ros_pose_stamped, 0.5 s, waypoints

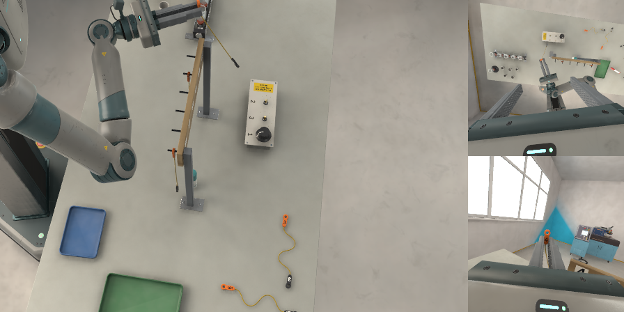R 561 64 415, 98 18 7, 17 -98 6, 11. L 521 45 764, 0 0 -100, 0 -100 0, 128. Base. Camera 464 -933 1652, 10 41 -91, 99 -14 5
right_pose: {position: {x: 0.5610, y: 0.0644, z: 0.4150}, orientation: {x: -0.679, y: -0.082, z: -0.729, w: 0.043}}
right_gripper: {position: 0.0112}
left_pose: {position: {x: 0.5207, y: 0.0447, z: 0.7644}, orientation: {x: 1.000, y: 0.001, z: -0.001, w: 0.000}}
left_gripper: {position: 0.1280}
base: {forward: 0.0000, left: 0.0000, turn_left: 0.000}

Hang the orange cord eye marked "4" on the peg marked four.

right_pose: {position: {x: 0.4787, y: 0.0015, z: 0.3252}, orientation: {x: -0.693, y: 0.079, z: -0.712, w: -0.082}}
right_gripper: {position: 0.0002}
left_pose: {position: {x: 0.5206, y: 0.0444, z: 0.7643}, orientation: {x: 1.000, y: 0.001, z: -0.001, w: 0.000}}
base: {forward: -0.0001, left: 0.0001, turn_left: 0.000}
